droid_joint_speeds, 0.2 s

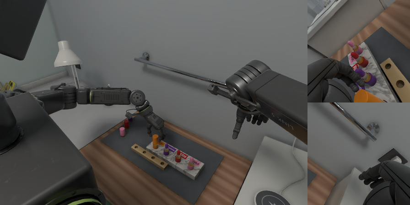R joints 120 49 -110 112 -104 69 -113, 541 -174 1133, 0 0 -100, 100 0 0, 81, tips 13 -10 103, 18 89 104, 3 90 105, -11 90 102, -24 88 86. L joints 57 47 -70 87 94 -55 -48, 530 167 882, 1 0 -100, -26 97 -1, 39, tips 13 -13 105, 20 -65 105, 6 -65 106, -8 -34 53, -18 -33 47. Torso joints 758. Base. Camera 79 -296 1478, 58 61 -54, 72 -70 -1

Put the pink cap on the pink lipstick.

[0.01, 0.00, 0.01, 0.00, 0.02, 0.01, -0.01, 0.00, 0.000, 0.000, 0.000, 0.000, 0.000, 0.000, 0.000, 0.000, 0.000, 0.000, 0.000, 0.000, 0.000, 0.000, 0.000, 0.32, 0.32, -0.02, 0.31, 0.22, -0.20, 0.17, 0.51, 0.000, 0.000, 0.000, 0.000, 0.000, 0.000, 0.000, 0.000, 0.000, 0.000, 0.001, 0.009, 0.000, 0.000, 0.000, -0.007, 0.000, 0.000, 0.00]
